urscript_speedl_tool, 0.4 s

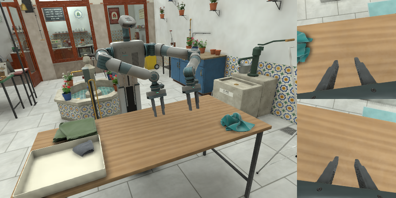R 38 561 1063, 10 97 -24, -93 0 -38, 50. L 289 561 1121, 10 97 -24, -93 0 -37, 50. Base. Camera 728, -3 39 92, 100 7 0

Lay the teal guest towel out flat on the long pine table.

speedl(in_tool([-0.001, 0.006, -0.001, 0.01, 0.00, 0.00]), a=5) # right
rq_move(156) # right
speedl(in_tool([0.000, 0.006, -0.003, 0.01, 0.00, 0.00]), a=5) # left
rq_move(156) # left
set_base([0.018, 0.065, 0.000])
